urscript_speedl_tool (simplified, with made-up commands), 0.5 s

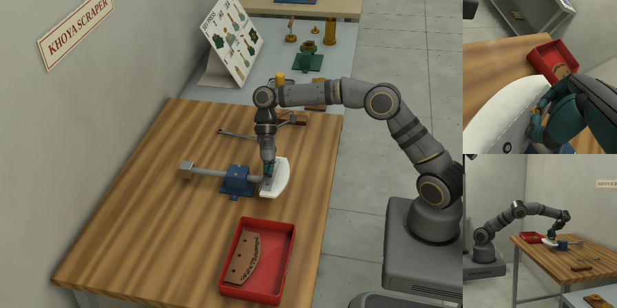R 52 952 1060, 0 100 0, -11 0 -99, 3, tips 14 27 90, 15 48 91, 5 37 58. Base. Camera 1023, -4 63 77, 100 6 0

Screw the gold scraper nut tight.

speedl(in_tool([-0.003, -0.006, -0.001, 0.01, 0.01, 2.08]), a=5)
rq_move(255)
set_thumb([0.000, 0.003, -0.001])
set_index([0.000, 0.000, 0.000])
set_middle([0.000, 0.000, -0.006])
set_base([0.000, 0.000, 0.000])
